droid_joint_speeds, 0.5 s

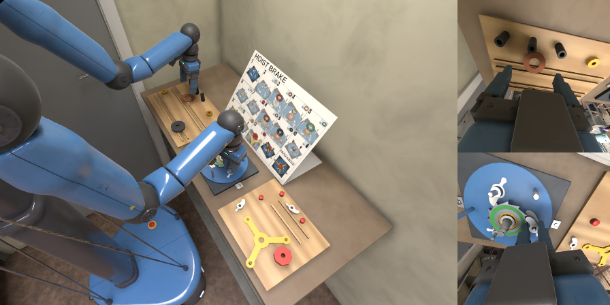R joints -16 6 94 0 -100 -10, 456 -107 54, 0 0 -100, 43 -90 0, 20. L joints 15 22 77 -3 -109 -16, 508 344 85, -19 0 -98, 1 -100 0, 87. Torso joints 803. Base. Camera 210 -524 790, 30 52 -80, 86 -51 -1

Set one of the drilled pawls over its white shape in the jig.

[0.00, 0.00, 0.00, 0.00, 0.00, -0.01, 0.63, 0.00, 0.00, 0.00, 0.00, 0.00, 0.00, 0.07, 0.000, 0.000, 0.000, 0.000]
